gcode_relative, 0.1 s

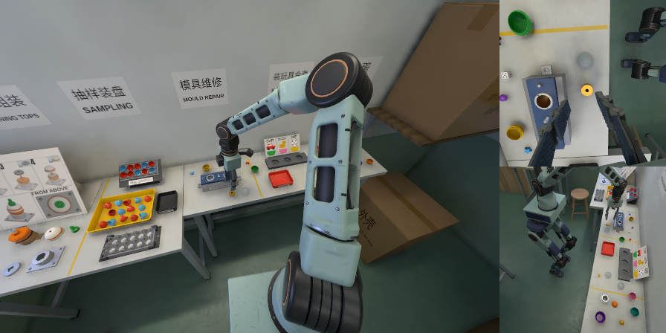R 492 140 890, -1 7 -100, -95 -30 -1, 52. Base. Head -9 46. Camera -1 123 1495, 69 -10 -72, -15 -99 0

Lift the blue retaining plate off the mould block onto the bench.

G91 G1 X9.2 Y1.7 Z6.6 A3.6 B0.7 C-1.3 S57.0
